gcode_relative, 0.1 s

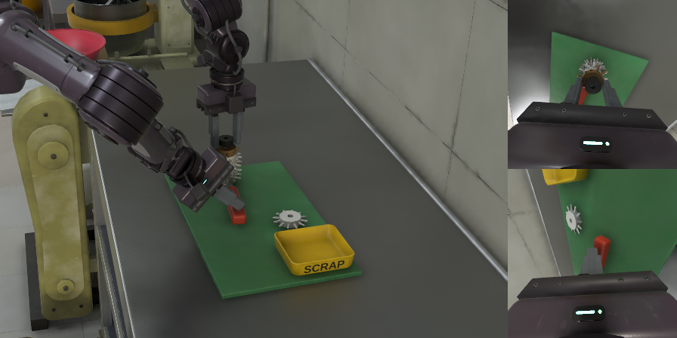R 502 -150 47, 72 14 -68, -68 -11 -73, 0. L 514 -2 109, 0 0 -100, 97 23 0, 39. Base. Camera 154 -1512 872, 24 85 -47, 97 -25 3

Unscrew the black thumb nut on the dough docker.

T2 G91 G1 X0.0 Y0.0 Z0.0 A0.0 B0.0 C-11.7 S39.0
